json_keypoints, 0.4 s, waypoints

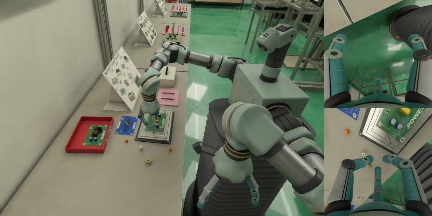R 499 -64 139, 0 1 -100, -98 18 0, 26, tips 0 -21 147, 18 11 147, -18 10 147. L 300 398 310, 0 0 -100, 0 -100 0, 142, tips 0 82 147, 71 -41 147, -71 -41 147. Base. Camera 492 703 823, -5 -79 -61, -100 5 1
{"right": {"points": [499.2, -65.4, 259.1, 521.5, -68.4, 139.0, 476.1, -60.1, 139.2], "thumb": [0.0, -21.1, 146.8], "index": [18.3, 10.7, 146.6], "middle": [-18.3, 10.3, 146.5]}, "left": {"points": [300.1, 397.9, 430.3, 299.9, 316.6, 310.5, 299.8, 478.7, 310.2], "thumb": [0.0, 82.0, 146.6], "index": [71.1, -41.0, 146.5], "middle": [-71.1, -41.1, 146.5]}, "base": [0.0, 0.0, 0.000]}

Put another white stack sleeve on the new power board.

{"right": {"points": [548.5, -14.2, 202.1, 571.7, -17.5, 82.2, 526.2, -9.3, 82.0], "index": [18.0, 10.6, 146.5], "middle": [-18.5, 10.3, 146.5]}, "left": {"points": [299.3, 397.6, 430.7, 299.0, 316.4, 310.8, 299.0, 478.5, 310.5]}, "base": [0.0, 0.0, -0.001]}
